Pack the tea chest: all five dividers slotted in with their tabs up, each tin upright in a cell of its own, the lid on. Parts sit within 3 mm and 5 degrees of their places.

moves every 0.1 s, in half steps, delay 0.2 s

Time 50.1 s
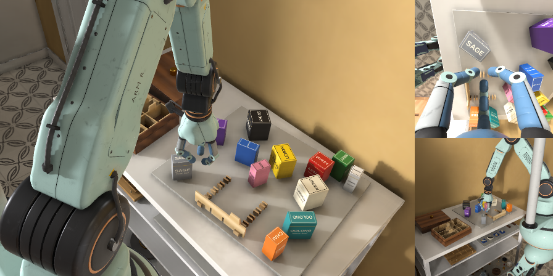C545 R505680410505600503596495528019t500483646i515508647m485509646e488539374

R533500445499578502500
R535500446499576502500
R537500442501576503500
R538500438500576504500
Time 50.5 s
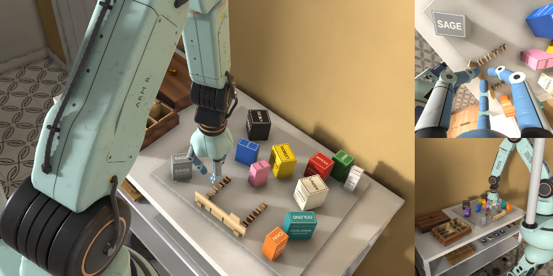C545 R512680399504600501595496470019t500483646i515508647m485509646e493537369

R541502437500574504500
R543504434501572503500
R542510435499566502500
R530520452499552502500
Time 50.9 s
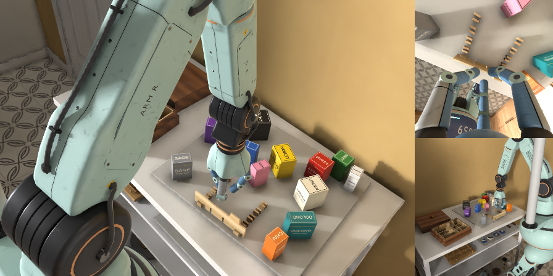C545 R521681385501600501564500423019t500483646i515508647m485509646e499536362

R517526472499536502500
R508518488500520500500
hold
hold
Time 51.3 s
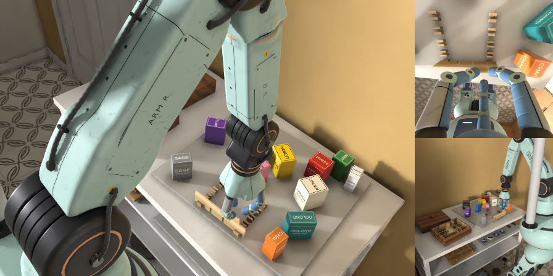C545 R526685376500600500533500406019t500483646i515508647m485509646e507538358

R500500500
R500502500
R500514500497500501500
R500526500
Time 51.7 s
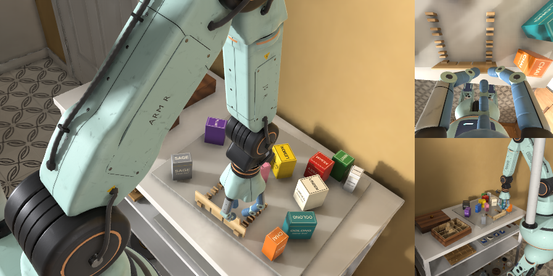C545 R526685376500600500532500405019t500483646i515508647m485509646e507538359

R500528500
R500524500t500504500i495498500m504498500
R500516500
R500508500t500504500i495498500m504498500
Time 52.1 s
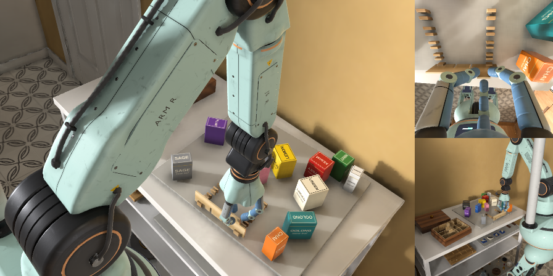C545 R526690376500600499532499405019t500483646i515508647m485509646e510542361

Rt500504500i495497500m504498500
Rt500504500i495497500m504498500
Rt500504500i495497500m504497500
Rt500505500i500500499m499500500
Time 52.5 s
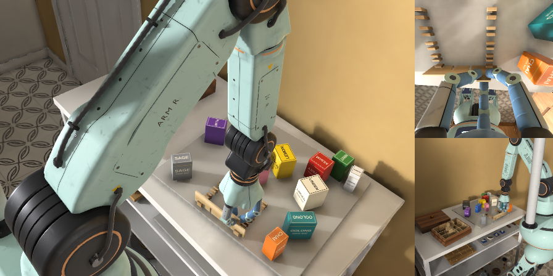C545 R526692376500600499532499405008t500488646i510506647m489507647e511544362

R500500500499500502500t500505500
Rt500506500
Rt500507496i488493494m513492493
R500496500t500513491i478487486m524486485
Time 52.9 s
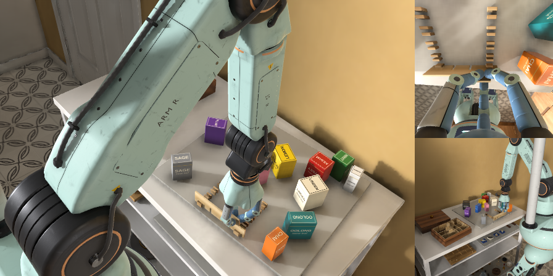C545 R526692376499600499532499405005t500493647i509505647m488507647e511544362

R499478502t500518486i472484479m530483478
R497456503500498500500m528485480
R491436511500496500500
R480424524500492500500
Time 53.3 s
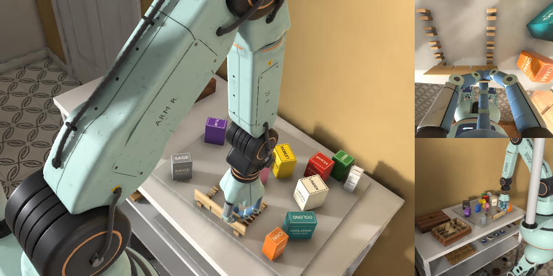C545 R526688376499600499532499405000t500493646i505502645m491505646e510542361

R465434550500482500500
R450452574499474502500
R439476589498470504500
R436492594499466502500
